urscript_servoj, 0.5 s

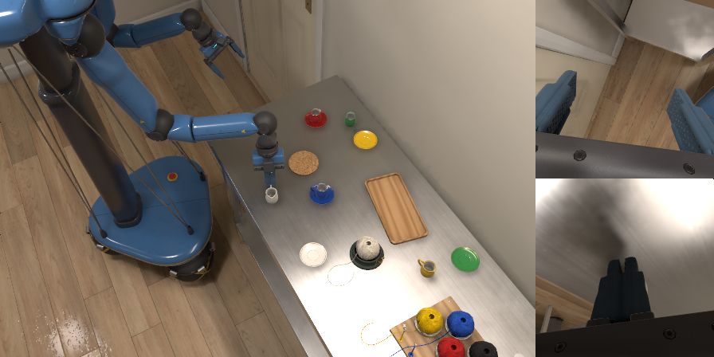R joints 11 12 85 -21 -95 82, 500 -375 29, -3 -35 -94, 100 -9 0, 4. L joints -12 -16 124 3 -78 129, 431 129 91, 48 -16 -87, -80 -49 -35, 94. Torso joints 737. Base. Camera 443 -1333 1441, 3 57 -82, 99 -14 -6
servoj([0.1885, 0.2176, 1.4798, -0.3595, -1.6530, 1.4384]) # right
rq_move(244) # right
servoj([-0.2064, -0.2766, 2.1601, 0.0570, -1.3612, 2.2579]) # left
rq_move(0) # left
set_torso([0.737])
set_base([0.000, 0.000, 0.0000])

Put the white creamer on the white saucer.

servoj([0.3356, 0.2716, 1.5969, -0.3125, -1.6769, 0.9887]) # right
rq_move(254) # right
servoj([-0.2077, -0.2756, 2.1593, 0.0560, -1.3618, 2.2591]) # left
set_base([0.000, 0.000, 0.0004])
